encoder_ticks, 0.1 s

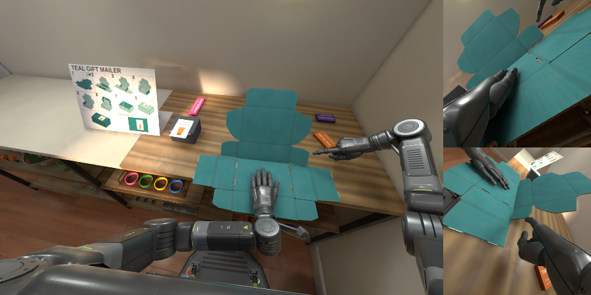R joints 43 42 -8 58 77 -99 -85, 496 -423 833, 2 4 -100, 25 97 4, 0, tips 25 84 87, 27 143 97, 5 40 64, -9 38 59, -21 38 54. L joints 26 -1 -82 96 -35 -88 78, 350 -133 751, 37 -3 -93, -92 6 -38, 30, tips 56 -103 74, 27 -143 97, 4 -153 102, -18 -144 98, -40 -123 86. Torso joints 281. Base. Head 6 48. Camera 90 7 1366, 63 7 -77, 10 -99 -1
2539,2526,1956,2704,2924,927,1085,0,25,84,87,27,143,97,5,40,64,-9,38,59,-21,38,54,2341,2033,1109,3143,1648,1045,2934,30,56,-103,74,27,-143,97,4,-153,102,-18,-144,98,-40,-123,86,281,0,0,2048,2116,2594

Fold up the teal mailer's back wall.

2508,2578,1958,2793,2970,872,1100,0,26,84,86,27,144,96,5,39,64,-10,37,59,-21,38,55,2339,2035,1136,3130,1727,1056,2906,15,56,-104,74,27,-133,106,6,-131,120,-15,-129,111,-40,-123,86,280,0,0,2048,2116,2594
